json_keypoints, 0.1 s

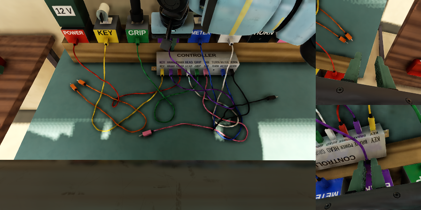R 617 -38 123, 32 0 -95, -1 100 -1, 11. L 440 402 200, 31 -1 -95, 1 100 -1, 27. Base. Head 0 60. Camera 191 0 461, 50 0 -87, 0 -100 0
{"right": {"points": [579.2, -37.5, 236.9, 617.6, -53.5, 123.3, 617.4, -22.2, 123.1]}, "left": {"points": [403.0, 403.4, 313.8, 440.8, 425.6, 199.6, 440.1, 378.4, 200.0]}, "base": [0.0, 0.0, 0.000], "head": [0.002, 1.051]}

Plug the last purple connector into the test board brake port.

{"right": {"points": [583.4, -37.4, 236.0, 621.5, -47.9, 122.2, 621.4, -27.7, 122.1]}, "left": {"points": [403.4, 403.3, 313.6, 441.1, 425.5, 199.4, 440.5, 378.2, 199.8]}, "base": [0.2, 0.0, 0.000]}
